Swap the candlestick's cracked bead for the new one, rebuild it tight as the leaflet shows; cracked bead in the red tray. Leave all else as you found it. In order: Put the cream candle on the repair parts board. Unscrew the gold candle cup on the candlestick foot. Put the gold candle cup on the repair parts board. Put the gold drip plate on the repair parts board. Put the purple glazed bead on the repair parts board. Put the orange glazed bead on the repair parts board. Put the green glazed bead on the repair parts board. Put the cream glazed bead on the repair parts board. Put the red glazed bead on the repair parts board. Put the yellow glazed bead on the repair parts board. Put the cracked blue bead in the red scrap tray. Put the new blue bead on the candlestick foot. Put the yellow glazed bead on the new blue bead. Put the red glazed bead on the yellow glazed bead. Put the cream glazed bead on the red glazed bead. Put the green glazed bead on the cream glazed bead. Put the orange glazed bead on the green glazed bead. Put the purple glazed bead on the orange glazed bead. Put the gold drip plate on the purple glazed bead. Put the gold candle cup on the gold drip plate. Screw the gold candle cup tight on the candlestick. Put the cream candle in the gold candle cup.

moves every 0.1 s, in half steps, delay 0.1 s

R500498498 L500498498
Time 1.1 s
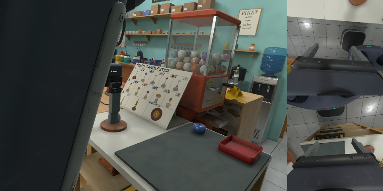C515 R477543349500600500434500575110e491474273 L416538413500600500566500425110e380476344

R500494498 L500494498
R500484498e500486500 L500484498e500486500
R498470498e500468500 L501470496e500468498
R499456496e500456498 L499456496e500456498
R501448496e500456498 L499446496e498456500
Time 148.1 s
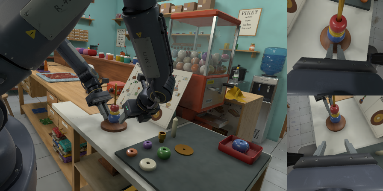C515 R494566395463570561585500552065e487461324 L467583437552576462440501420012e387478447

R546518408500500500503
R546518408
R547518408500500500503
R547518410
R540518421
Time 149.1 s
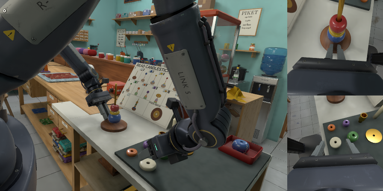C515 R513574358463570560585500553071e497466309 L467583437552576462440501420012e387478447

R498498500
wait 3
R498498502
hold
hold
R498500500
hold
R496508501500500500497
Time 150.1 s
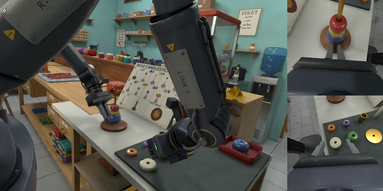C515 R513574359463571560585500553071e496465309 L467583437552576462440500420012e387478447

R493522507500500500497
R490536515
R487546518500500500497
R488540514
R493530509
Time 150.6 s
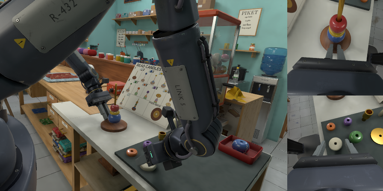C515 R511582362463571560585500553065e500470311 L467583437552576462440500420012e387478447

R495516505
hold
hold
R498500500500500500480
hold
hold
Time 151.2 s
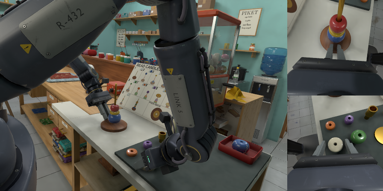C515 R510585363463571560585500553064e502473312 L467583437552576462440500420012e387478447

hold
hold
hold
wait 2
R498478502
R497454506
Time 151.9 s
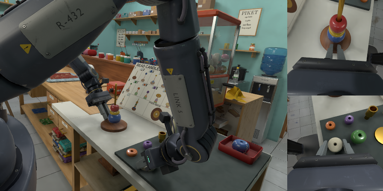C515 R510585363463571560585500553050e502473312 L467583437552576462440500420012e387478447

R487432522
R476422541
R465420560
R462430569
R459434577500500500500
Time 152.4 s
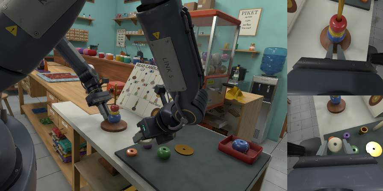C515 R505567373463571560585500553050e492462312 L467583437552576462440500420012e387478447

R459438577
R456436579
R456438579
R456438579
R456438579
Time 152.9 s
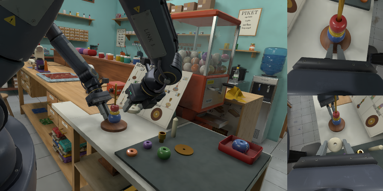C515 R494551393463571560585500553050e481454316 L467583437553576462440500420012e387478447

R456438581
R456444581e467490532
R456452581
R454460584
R453476586
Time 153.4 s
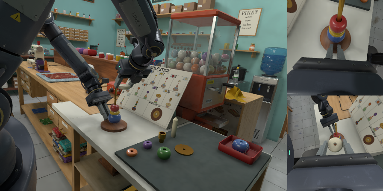C515 R482536415463571560585500553050e472451323 L467583437553576461440500420012e387478447

R454488582
R465500562
R476506541
R491504519
R495500505
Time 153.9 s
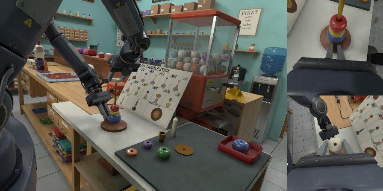C515 R473535432463571560585500553050e469453334 L467583437553576461440500420012e387478447

hold
hold
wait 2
R503500496
hold
hold
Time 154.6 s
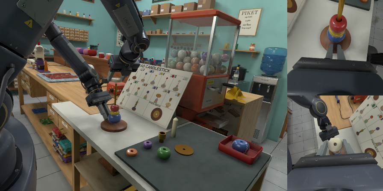C515 R473535433463571560585500553050e469453335 L467583437553576461440500420012e387478447

hold
R500508500
R500518500
R500532500
R500544498
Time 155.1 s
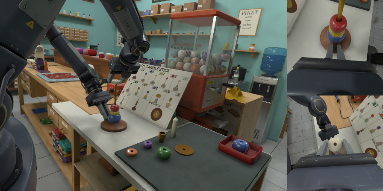C515 R473538433463571560585500553050e469454336 L467583437553576461440500420012e387478447

R500568498
R498582498
R498582498
R500566498
R500544498
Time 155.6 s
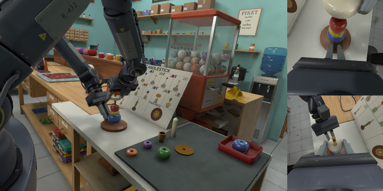C515 R473556433463571560585500553050e476461342 L467583437553576461440500420012e387478447

R500526498
R498510498
hold
hold
R500500498
R500500498500500500514
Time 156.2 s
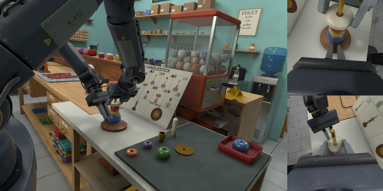C515 R473562433463571560585500553050e479465344 L467583437553576462440501420012e387478447

hold
hold
hold
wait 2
R501496496
R511486481
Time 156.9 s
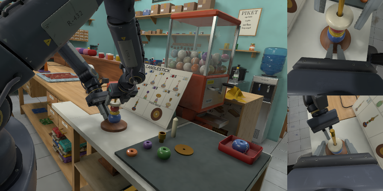C515 R473562433463571560585500553064e479465344 L467583437553576461440500420012e387478447

R524476461
R544476436
R558482419
R569496413
R573510413
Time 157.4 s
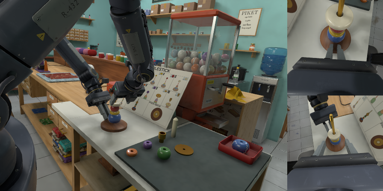C515 R482557421463571560585500552064e481460334 L467583437553576461440501420012e387478447

R575522416
R575528416e531514470
R575532416
R574530420
R574530420
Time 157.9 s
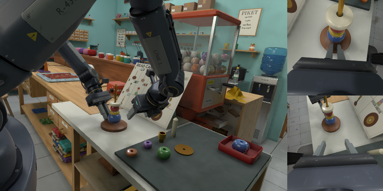C515 R502563398463571560585500553064e490462323 L467583437553576462440500420012e387478447

R574530420
R574532420
R567528425
R553522441
R536514459
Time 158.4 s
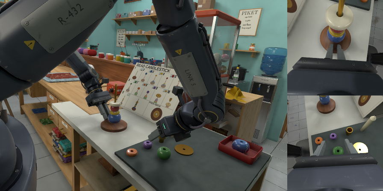C515 R521571377463571560585500553064e499470316 L467583437552576462440500420012e387478447

R517506480
hold
hold
R498500500
R498502502500500500497
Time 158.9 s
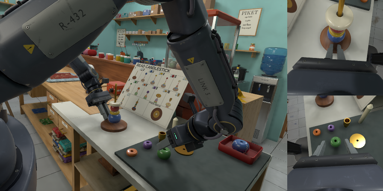C515 R526573372463571560585500553064e501472315 L467583437552576462440500420012e387478447

R495516507
R492530513
R490540517
R489544519
R490536515500500500496
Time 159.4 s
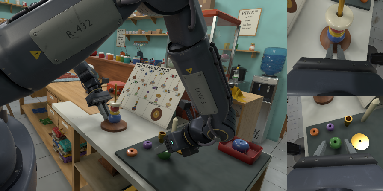C515 R525580375462571560585500553061e504476317 L467583437552576462440500420012e387478447

R493524509
R495510503
hold
hold
R498498500500502500481
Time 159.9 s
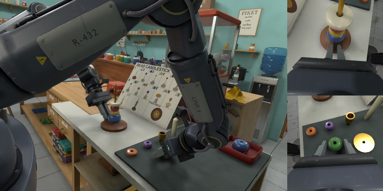C515 R524584376462571560585500553057e506479319 L467583437552576462440500420012e387478447

hold
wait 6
R498498502
hold
hold
hold
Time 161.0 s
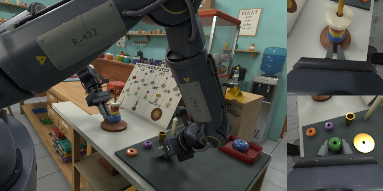C515 R524584377463571560585500552044e505479319 L467583437552576462440500420012e387478447

R498478500
R495454503
R483432518
R469422532
R457424546
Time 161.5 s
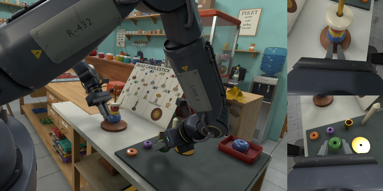C515 R522576378463571560585500552044e502473318 L467583437552576462440500420012e387478447

R448426555
R443432561
R443436563
R440438564
R442438564
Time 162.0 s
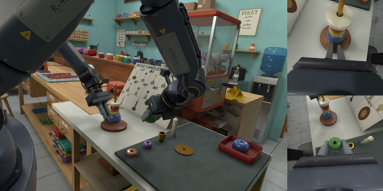C515 R509558393463571560585500552044e490461319 L467583437552576462440500420012e387478447

R440436564
R441436562
R441440562
R440442566
R438450570
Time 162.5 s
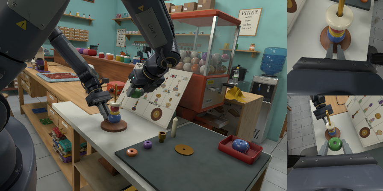C515 R494542410463571560585500552044e479454322 L467583437553576462440500420012e387478447

R438460570e465492533
R436476570
R438490566
R450500553
R467504534502500500500
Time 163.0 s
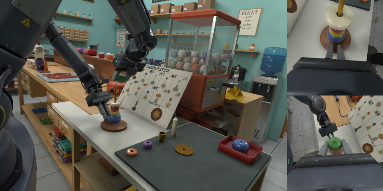C515 R477533428463571560585500552044e470453331 L467583437553576461440500420012e387478447

R484502516
hold
hold
hold
hold
hold
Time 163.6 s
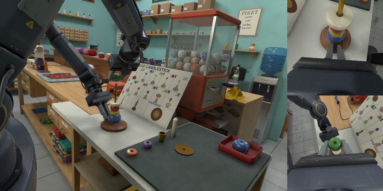C515 R473534433463570560585500552043e469454335 L467583437553576461440500420012e387478447

R501500496
hold
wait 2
R503504496
R505512497
R505522497
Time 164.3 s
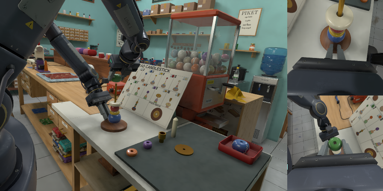C515 R473535433463570560585500552043e470454334 L467583437553576461440500420012e387478447

R500534498
R498554498
R500572498
R500574498
R500564498
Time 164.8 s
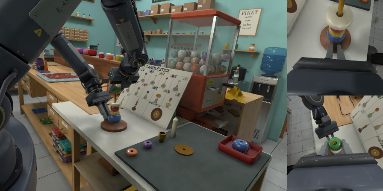C515 R473549433463570560585500552043e474458338 L467583437553576461440500420012e387478447

R500544498
R500528498
hold
hold
hold
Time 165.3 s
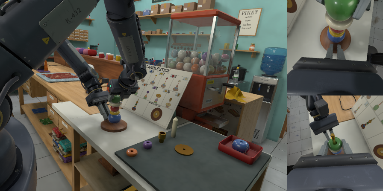C515 R474558433463570560585500552043e479463342 L467583437553576461440500420012e387478447

R500500498500500498513
hold
hold
hold
hold
hold
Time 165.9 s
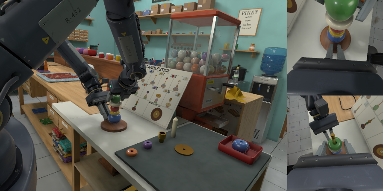C515 R474558433463571561585499552056e479463342 L467583437553576461440500420012e387478447

R504492488
R514480472
R530476448
R541480423
R544496407
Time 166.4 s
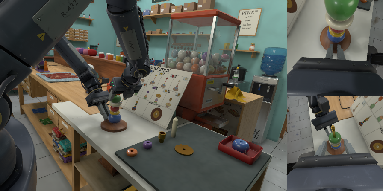C515 R478554425464571561585499552056e479460337 L467583437553576461440500420012e387478447

R545516399
R543532399
R540540403
R538546402
R536548400
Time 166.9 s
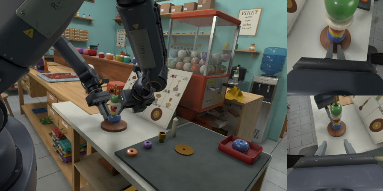C515 R490561399464570561585499552056e486459321 L467583437553576461440500420012e387478447

R538546402
R538544404
R530538419
R521530440
R513518465
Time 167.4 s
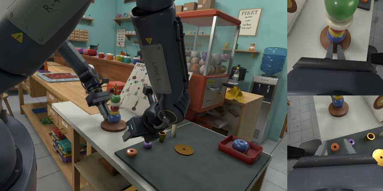C515 R499572376463570561585499552056e493463311 L467583437552576462440500420012e387478447

R504506486
R501500496
hold
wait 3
R498500502
hold
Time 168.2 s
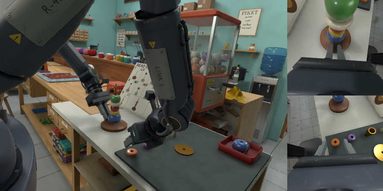C515 R500574373463571561585499552056e495464309 L467583437552576462440500420012e387478447

hold
hold
R495514505500500500497
R490530511
R488542516
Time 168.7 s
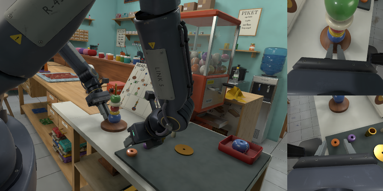C515 R500575373463571560585499552056e495465310 L467583437553576462440501420012e387478447

R488544516500500500497
R490536513
R493522507
R497510504
hold
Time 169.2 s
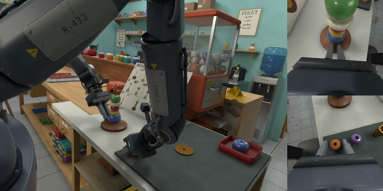C515 R497584377463571560585500552051e501472314 L467583437552576462440500420012e387478447

hold
R498500500500500500480
hold
hold
hold
hold
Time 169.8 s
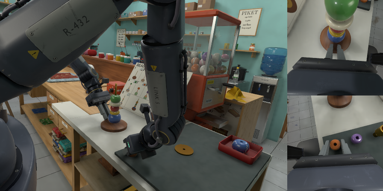C515 R497585377463571560585500552036e502472314 L467583437552576462440500420012e387478447

hold
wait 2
R498478500
R497454504
R492432517
R485420534
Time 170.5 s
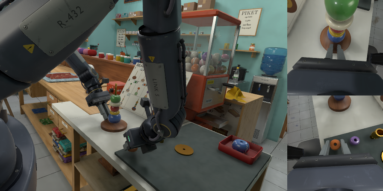C515 R497579378463571560585500552036e499469313 L467583437552576462440500420012e387478447

R477416549
R473420559
R471422564
R470428566
R470428568
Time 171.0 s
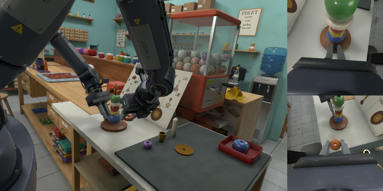C515 R490558392463571560585500552036e486457314 L467583437553576462440500420012e387478447

R470426570
R468430568
R467432572
R467440576
R464452580
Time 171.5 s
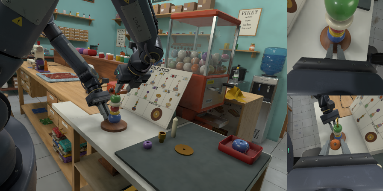C515 R482540411463571560585500552036e476452319 L467583437553576462440500420012e387478447

R462468583
R464484580
R471498563
R480504542
R491504519
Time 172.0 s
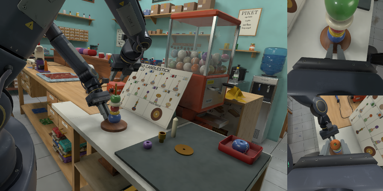C515 R474534431463571560585500552036e472453331 L467583437553576461440500420012e387478447

R497500504
hold
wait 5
R501508496
R501520496e502504512
R500530498e506510517
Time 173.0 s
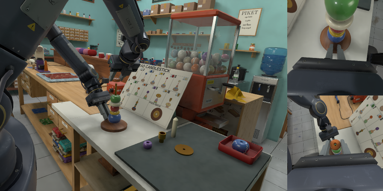C515 R473535432463571560585500552036e472454333 L467583437553576461440500420012e387478447

R500538500
R500548498
R500554498
R500544498
R500528498
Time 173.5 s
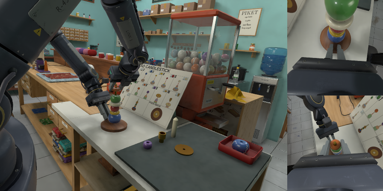C515 R473547433463571560585500552036e475458338 L467583437553576461440500420012e387478447

R498512498
hold
hold
R500500498500500500514
hold
hold
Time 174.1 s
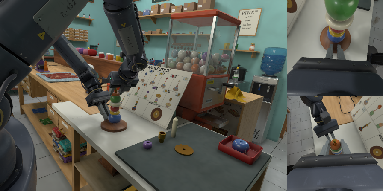C515 R473550433463570561585500552036e477460339 L467583437553576461440500420012e387478447

hold
hold
hold
R506492489
R516482470
R532478448
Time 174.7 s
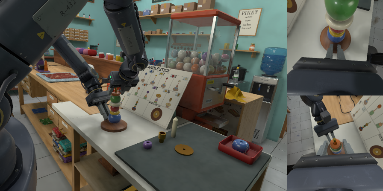C515 R474550431463571560585500552050e477459338 L467583437553576461440500420012e387478447

R548484430
R558502421
R564526416
R566546421
R565556426
